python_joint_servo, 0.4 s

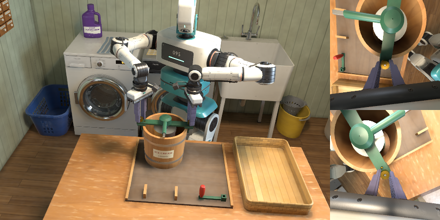R joints 100 -1 -94 65 -79 91 -21, 496 46 242, 0 0 -100, 100 -6 0, 27. L joints 122 60 -114 125 -75 85 21, 359 249 244, 0 0 -100, -64 -77 0, 27. Torso joints 396. Base. Camera 1481 894 1139, -68 -49 -55, -60 80 4
right.servo_j([1.747, -0.009, -1.638, 1.142, -1.381, 1.587, -0.367])
right.gripper.move(0.027)
left.servo_j([2.124, 1.049, -1.983, 2.183, -1.307, 1.488, 0.374])
left.gripper.move(0.027)
torso.move(0.396)
base.move(0.000, 0.000, 0.000)

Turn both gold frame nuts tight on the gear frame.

right.servo_j([1.773, -0.011, -1.676, 1.140, -1.342, 1.561, 0.505])
right.gripper.move(0.000)
left.servo_j([2.081, 1.058, -1.934, 2.183, -1.323, 1.506, -0.498])
left.gripper.move(0.000)
